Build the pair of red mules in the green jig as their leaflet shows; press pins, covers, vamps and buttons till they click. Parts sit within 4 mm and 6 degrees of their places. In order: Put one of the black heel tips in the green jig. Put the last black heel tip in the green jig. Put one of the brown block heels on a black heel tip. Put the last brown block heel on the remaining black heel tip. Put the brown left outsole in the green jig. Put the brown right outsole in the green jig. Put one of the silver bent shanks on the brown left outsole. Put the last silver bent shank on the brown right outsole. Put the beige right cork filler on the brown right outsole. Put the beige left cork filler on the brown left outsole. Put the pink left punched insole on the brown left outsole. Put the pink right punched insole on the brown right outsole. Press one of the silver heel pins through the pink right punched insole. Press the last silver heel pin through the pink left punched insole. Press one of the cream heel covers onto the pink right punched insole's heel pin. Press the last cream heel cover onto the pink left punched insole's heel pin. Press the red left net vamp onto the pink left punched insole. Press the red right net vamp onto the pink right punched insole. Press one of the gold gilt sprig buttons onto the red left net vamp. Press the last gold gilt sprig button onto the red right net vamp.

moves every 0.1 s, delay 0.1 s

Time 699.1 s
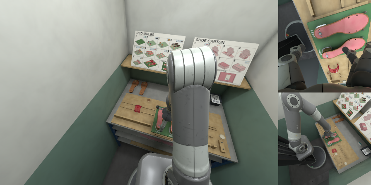C547 R560691349500600501556499583120t500425676i530625657m500568678r470624657e536536306

R550507487499494500500t500507500m500488500
R550506488500494500500t500508500m500488500
R550506488500494500500t500509500m500488500
R549506488500494499500t500509500m500488500
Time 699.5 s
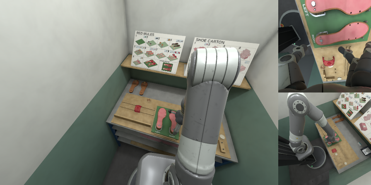C547 R583694343499600500547500588097t500433676i530625657m500553678r470624657e552537309

R549506488500494499500t500509500m500488500
R549506487500494500500t500510500m500488500
R550506488500495500500t500510500m500488500e532509502
R550506488500495499500t500510500m500488500e530510502
